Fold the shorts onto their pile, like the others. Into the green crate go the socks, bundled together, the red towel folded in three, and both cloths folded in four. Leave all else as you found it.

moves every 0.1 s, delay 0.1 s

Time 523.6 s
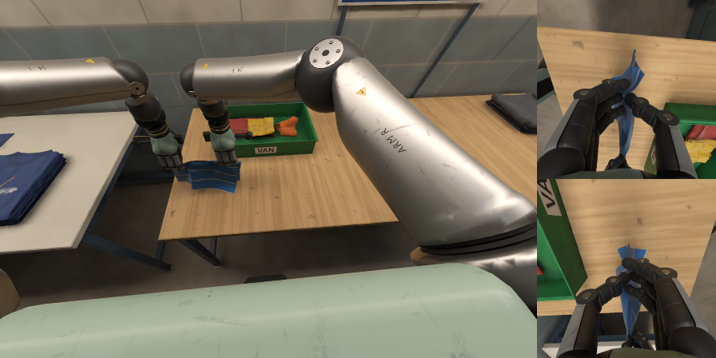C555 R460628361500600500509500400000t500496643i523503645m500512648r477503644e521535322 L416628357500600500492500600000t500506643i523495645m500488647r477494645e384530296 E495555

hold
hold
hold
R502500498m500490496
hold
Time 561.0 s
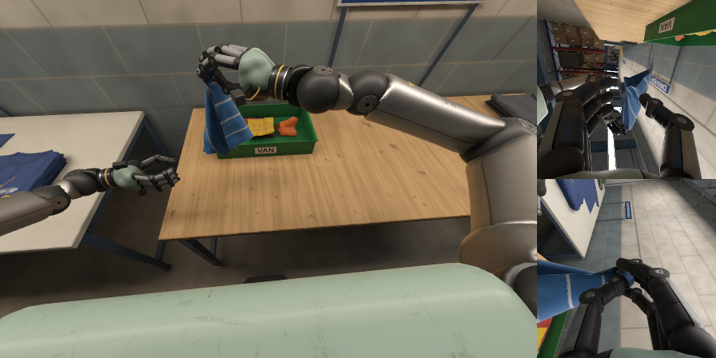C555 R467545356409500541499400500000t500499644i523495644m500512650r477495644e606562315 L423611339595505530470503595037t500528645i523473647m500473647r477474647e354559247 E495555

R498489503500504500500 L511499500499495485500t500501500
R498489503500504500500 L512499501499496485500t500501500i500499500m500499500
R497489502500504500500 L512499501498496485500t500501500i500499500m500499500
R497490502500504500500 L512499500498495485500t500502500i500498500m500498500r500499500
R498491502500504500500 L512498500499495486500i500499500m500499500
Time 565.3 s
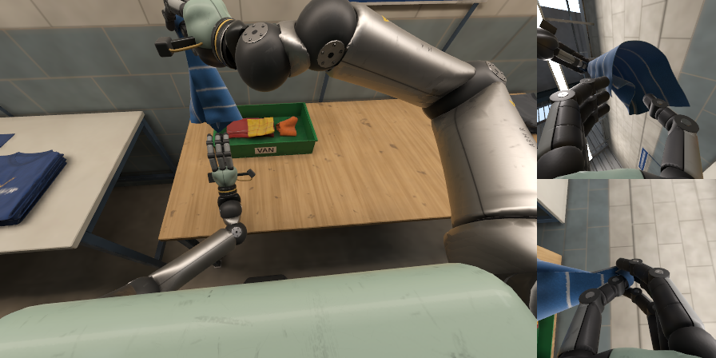C555 R457528363432500574500400500000t500499644i523495644m500512650r477495644e581544328 L459597355490425565487566574049t500534645i523467647m500468647r477467647e419634253 E495555

hold
hold
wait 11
L503498499
L506496499t500498500i500502500m500502500r500502500
L510493500t500497500
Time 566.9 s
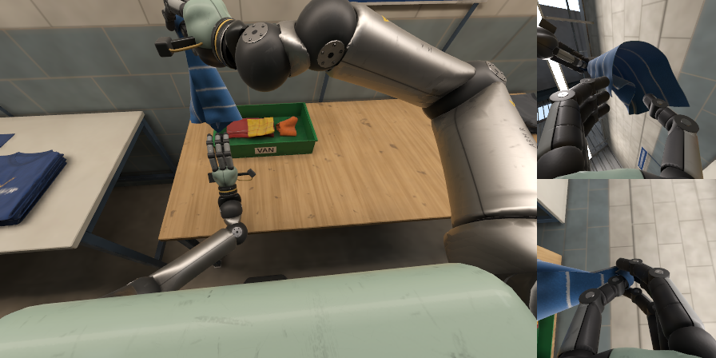C555 R457528363432500574500400500000t500499644i523495644m500512650r477495644e581544328 L460597355489425566488566574049t500534645i523467647m500468647r477467647e419634253 E495555

L512491500t500499500i500501500
L511489500t500499500
L509487500t500496499i500502499m500503499r500502499
L506485500t500499500i500501500m500502500r500502500
L504484499t500496500i500504500m500505500r500505500
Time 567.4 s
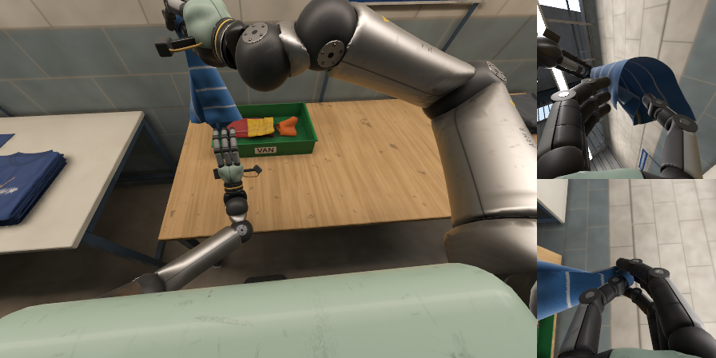C555 R457528363432500574500400500000t500499644i523495644m500512650r477495644e581544328 L465592356489425566488566574044t500532645i523469646m500470647r477469646e421634255 E495555

L502484499t500496500i500504500
L502484499t500496500i500505500m500505500r500505500
L501484499t500496500i500504500m500504500r500504500
L499484499t500496500i500504500m500504500r500505500
L496486498t500496500i500504500m500504500r500504500
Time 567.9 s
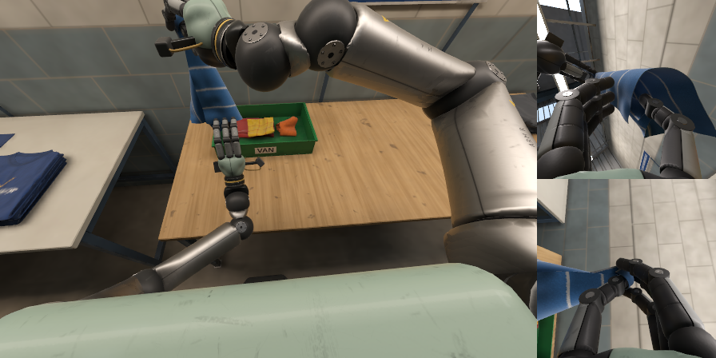C555 R457528363432500574500400500000t500499644i523495644m500512650r477495644e581544328 L467583356489425566488567574033t500527645i523475646m500476647r477476646e420633258 E495555

L493488498t500496500i500504500m500505500r500505500e490496505
L489493498t500496500i500504500
L487497497t500499500i500501500m500501500r500501500
L489499497t500495499i500502500m500502500r500502500
L492499498t500498500m500501500r500501500
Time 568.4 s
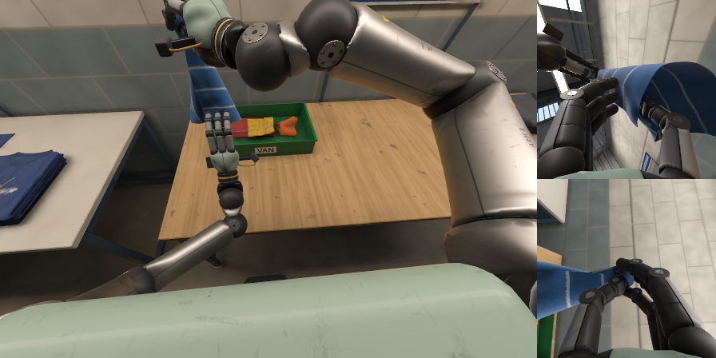C555 R457528363432500574500400500000t500499644i523495644m500512650r477495644e581544327 L462578356489425566488567574023t500522645i523480646m500481647r477481646e415631258 E495555

Lt500498500m500502500
Lt500500501m500499500
Lm500499500
hold
hold
hold
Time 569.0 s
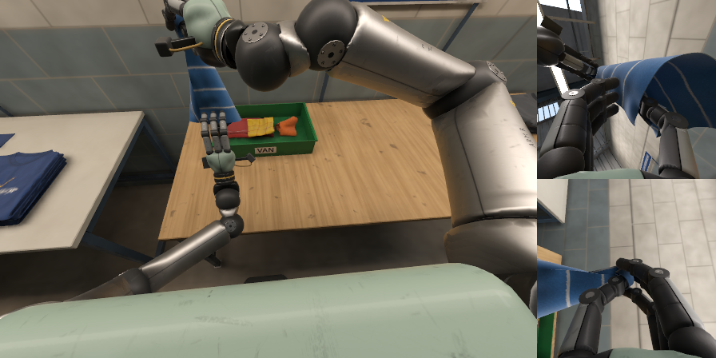C555 R457528363432500574500400500000t500499644i523495644m500512650r477495644e581544328 L460578356489425566488566574021t500520645i523481646m500482647r477482646e413631258 E495555

hold
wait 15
L499501499t500497500i500503500m500503500r500503500
L498503499t500498499i500500501m500501500r500501500
Lt500494498i500502499m500503499r500502499
Lt500497500i500502500m500502500r500502500
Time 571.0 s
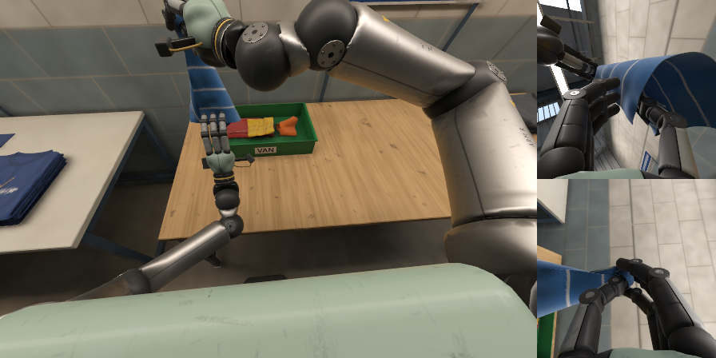C555 R457528363432500574500400500000t500499644i523495644m500512650r477495644e581544328 L460579356489425566488566574017t500518645i523482647m500483647r477484646e413631257 E495555

Lt500496500i500505500m500504500r500504500
Lt500497501m500504501
Lt500496500i500504500m500504500r500504500
Lt500496500i500505500m500505500r500504500
Lt500495500i500505500m500505500r500504500
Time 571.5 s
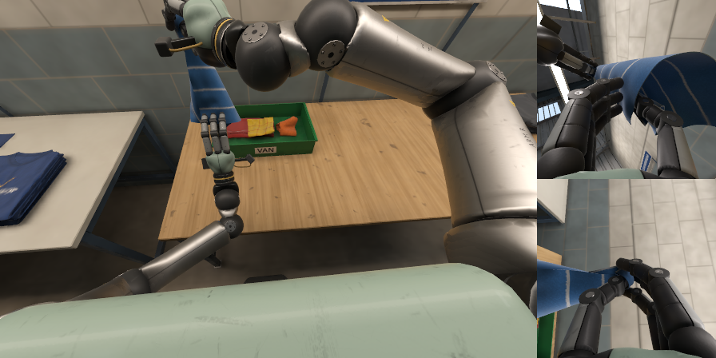C555 R457528363432500574500400500000t500499644i523495644m500512650r477495644e581544328 L460579356489425566488566574007t500513645i523487646m500488647r477488646e413631257 E495555

Lt500496500i500505500m500505500r500504500
Lt500496500i500505500m500505500r500504500
Lt500495500i500505500m500506500r500504500
Li500505500m500507499r500504500
Lt500496499i500505500m500505499r500505500
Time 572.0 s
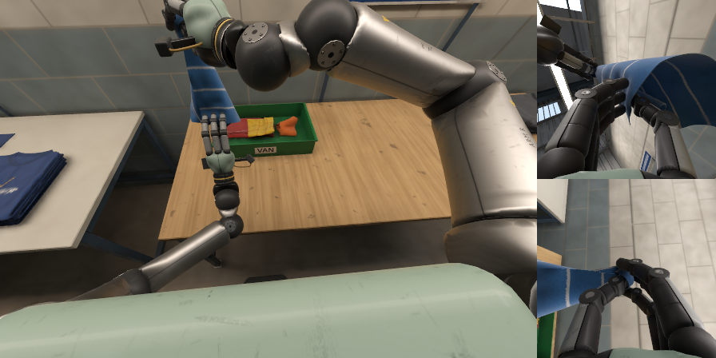C555 R457528363432500574500400500000t500499644i523495644m500512650r477495644e581544328 L460579356489425566488566574000t500510646i523495647m500492648r477494646e413631257 E495555

Lt500498499i500505500m500503498r500505500
Lt500496499i500501500m500506498r500500499
Lt500492497i500502499m500508497r500501499
Lt500488495i500503498m500511496r500502499
Lt500486493i500504497m500512495r500504498
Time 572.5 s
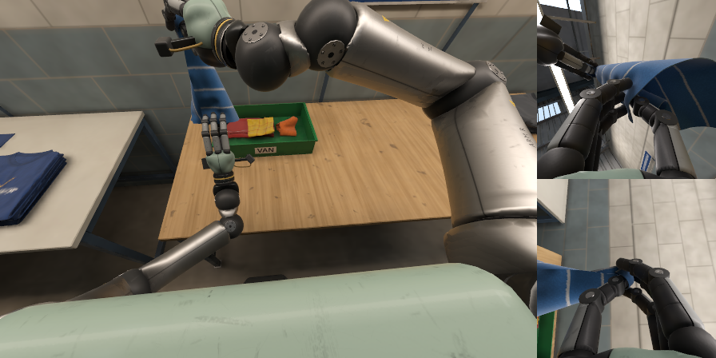C555 R457528363432500574500400500000t500499644i523495644m500512650r477495644e581544328 L460579356489425566488566574000t500508646i523499646m500491649r477498646e413631257 E495555

Li500503498
Lr500502499
hold
Lt500490495
hold
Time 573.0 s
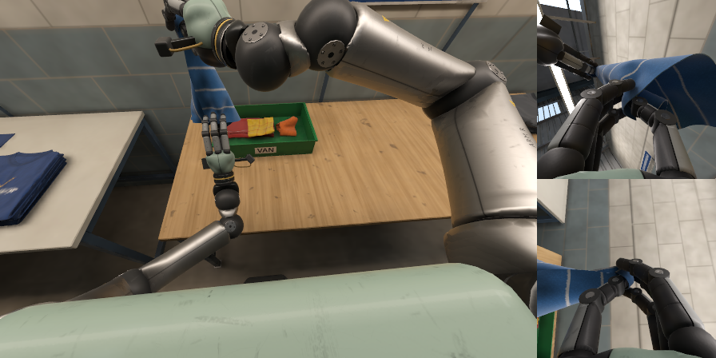C555 R457528363432500574500400500000t500499644i523495644m500512650r477495644e581544328 L460579356489425566488567574000t500505644i523503644m500489649r477501644e413631257 E495555

hold
L500499498
hold
hold
hold
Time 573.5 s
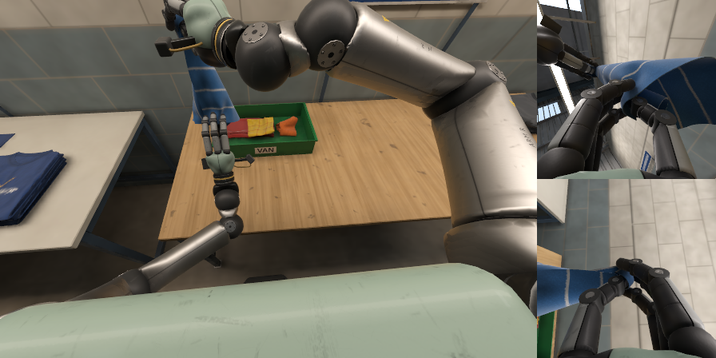C555 R457528363432500574500400500000t500499644i523495644m500512650r477495644e581544328 L460579356489425566488566574000t500505644i523503644m500489649r477501644e413631257 E495555

hold
hold
hold
hold
hold
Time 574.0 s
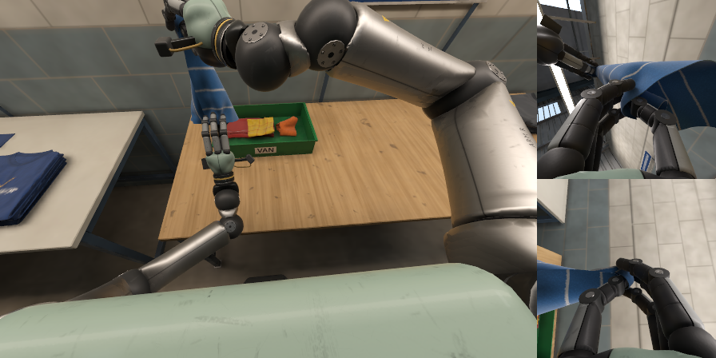C555 R457528363432500574500400500000t500499644i523495644m500512650r477495644e581544328 L460579356489425566488566574000t500505644i523503644m500489649r477501644e413631257 E495555

hold
hold
hold
hold
hold
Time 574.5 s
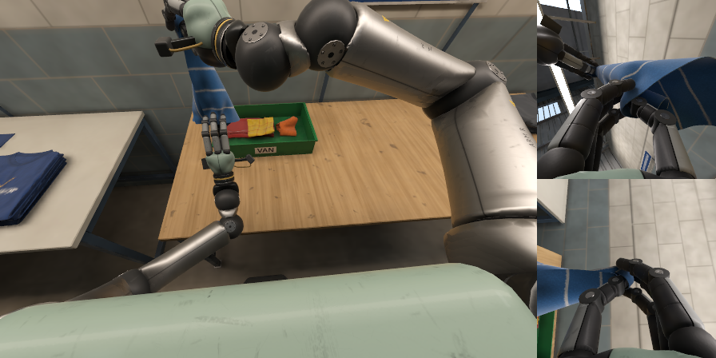C555 R457528363432500574500400500000t500499644i523495644m500512650r477495644e581544328 L460579356489425566488566574000t500504644i523503644m500489649r477501644e413631257 E495555

hold
hold
hold
hold
hold
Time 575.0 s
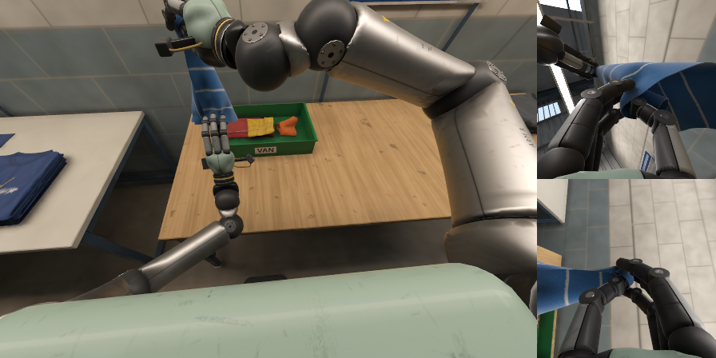C555 R457528363432500574500400500000t500499644i523495644m500512650r477495644e581544328 L460579356489425566488566574000t500504644i523503644m500489649r477501644e413631257 E495555

hold
hold
hold
hold
hold
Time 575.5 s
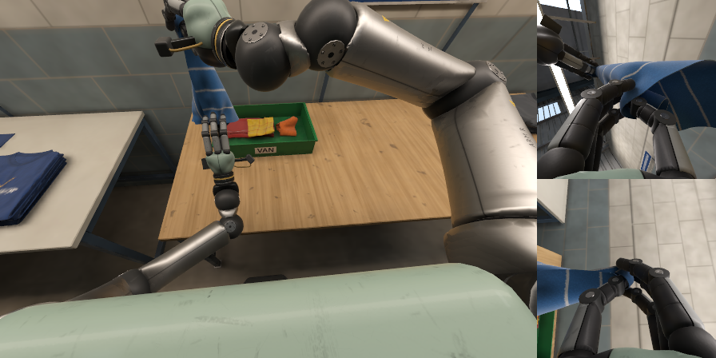C555 R457528363432500574500400500000t500499644i523495644m500512650r477495644e581544328 L460579356489425566488566574000t500504644i523503644m500489649r477501644e413631257 E495555

hold
hold
hold
hold
hold
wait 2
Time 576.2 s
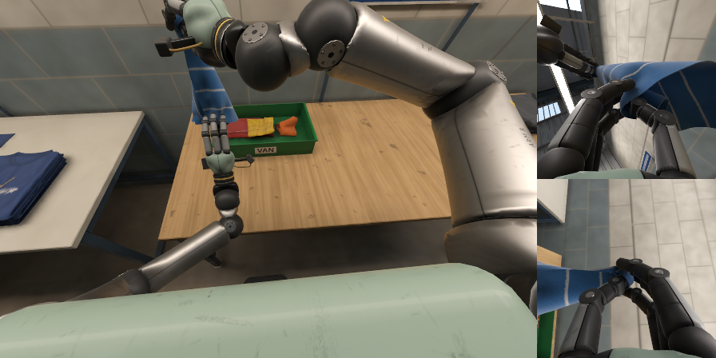C555 R457528363432500574500400500000t500499644i523495644m500512650r477495644e581544328 L460579356489425566488566574000t500504644i523503644m500489649r477501644e413631257 E495555

hold
hold
hold
hold
hold
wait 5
